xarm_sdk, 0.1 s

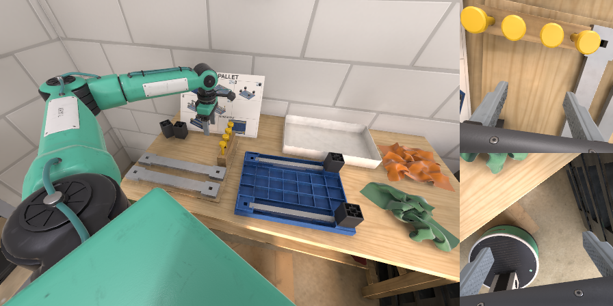R 549 -371 1045, 0 0 -100, 0 -100 0, 110. L 528 496 961, -1 -1 -100, -90 -43 1, 68. Base. Head 39 46. Camera 110 51 1425, 54 44 -72, 63 -78 0
right.set_servo_cartesian([549.0, -371.1, 1045.0, 180.0, 0.0, 0.0])
right.set_gripper_position(850)
left.set_servo_cartesian([528.0, 496.4, 960.6, 179.4, -0.1, -64.8])
left.set_gripper_position(529)
base.move(0.0, 0.0, 0.0)
head.move(39.0, 45.8)

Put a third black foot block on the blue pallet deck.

right.set_servo_cartesian([549.0, -371.4, 1044.9, 179.9, 0.0, 0.0])
left.set_servo_cartesian([525.3, 548.7, 950.8, 179.5, 0.1, -64.7])
